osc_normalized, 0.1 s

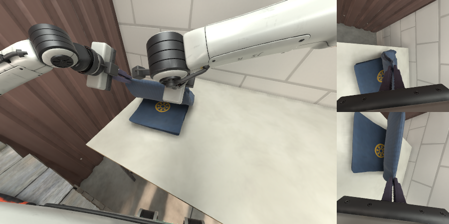R 522 10 240, 73 -11 -67, 66 -10 74, 5. L 556 243 238, 73 -11 -67, 67 -10 74, 7. Base. Head 8 46. Camera 150 11 485, 69 10 -72, 14 -99 0

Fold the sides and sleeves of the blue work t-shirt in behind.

[0.045, -0.004, 0.084, 0.010, 0.013, 0.005, 0.93, 0.044, -0.009, 0.087, 0.005, 0.015, 0.012, 0.90, 0.000, 0.000, 0.000, 0.000, 0.000]
